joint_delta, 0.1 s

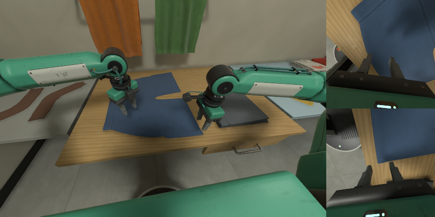R joints 101 59 -90 137 100 -92 -14, 391 -223 869, 0 1 -100, 100 3 0, 46. L joints 104 32 -92 113 -77 91 -53, 492 85 900, 0 0 -100, 73 -68 0, 46. Torso joints 460. Base. Head -9 46. Camera 134 -13 1252, 69 -10 -72, -15 -99 0

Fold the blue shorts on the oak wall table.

R492502496502489504500500 L493544488524488492569500 B500500500
